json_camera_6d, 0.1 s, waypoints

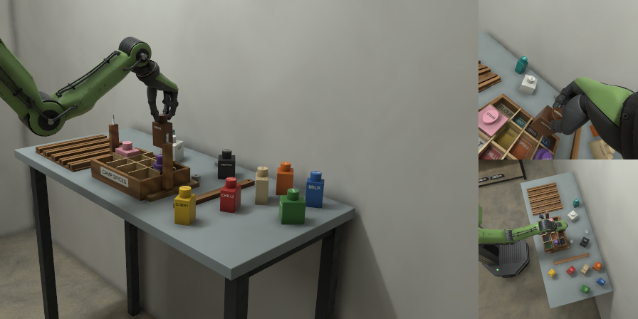R -225 -127 1487, -2 94 33, 61 -25 75, 23, tips 14 28 125, 24 65 125, 6 66 125, -10 43 55. Base. Camera 557, 4 -95 -32
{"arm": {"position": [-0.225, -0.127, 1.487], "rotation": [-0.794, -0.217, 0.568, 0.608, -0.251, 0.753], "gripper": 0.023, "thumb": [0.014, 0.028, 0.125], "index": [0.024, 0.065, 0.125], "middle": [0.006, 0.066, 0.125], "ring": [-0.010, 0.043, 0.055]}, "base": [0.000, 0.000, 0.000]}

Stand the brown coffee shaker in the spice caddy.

{"arm": {"position": [-0.225, -0.127, 1.486], "rotation": [-0.793, -0.216, 0.570, 0.609, -0.250, 0.753], "gripper": 0.008, "thumb": [0.015, 0.040, 0.122], "index": [0.023, 0.060, 0.124], "middle": [0.006, 0.060, 0.123], "ring": [-0.010, 0.042, 0.056]}, "base": [0.000, 0.000, 0.000]}
